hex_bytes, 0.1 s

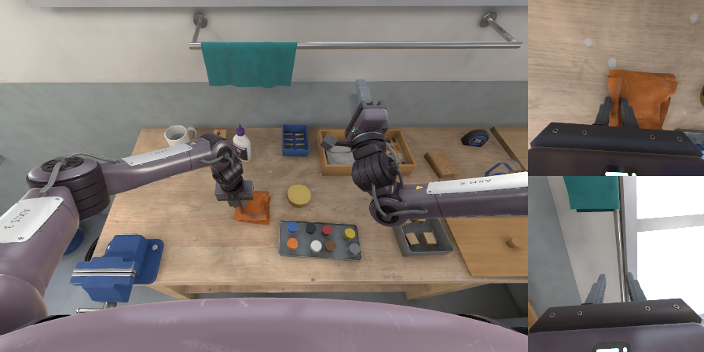R 219 355 475, 0 -17 99, 0 -99 -17, 36. L -83 725 370, 7 100 3, 100 -7 -1, 18. Base. Head 0 56. Camera 738, 0 83 56, 100 0 0

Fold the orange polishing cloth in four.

7FB7FF800800800800AB87FD80980180B8007FFE1C800800800800800
